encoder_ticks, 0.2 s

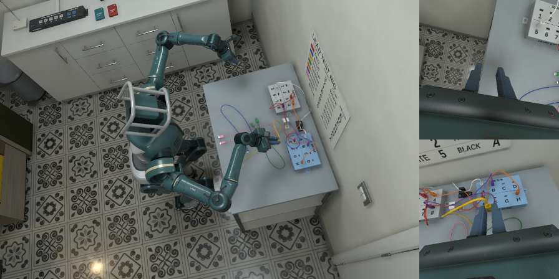R joints 99 43 -89 103 -128 71 64, 613 -172 167, 78 1 -62, 4 -100 4, 11. L joints 121 65 -104 99 -90 80 34, 525 356 177, 44 0 -90, 0 -100 0, 29. Torso joints 252. Base. Camera 404 -770 1699, -7 41 -91, 97 -19 -16
3176,2536,1032,3225,590,2852,2774,11,3422,2791,862,3176,1028,2956,2429,29,252,0,0,2048

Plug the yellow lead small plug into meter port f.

3125,2514,1014,3124,574,2771,2760,0,3443,2787,839,3174,1036,2951,2428,29,250,0,0,2048
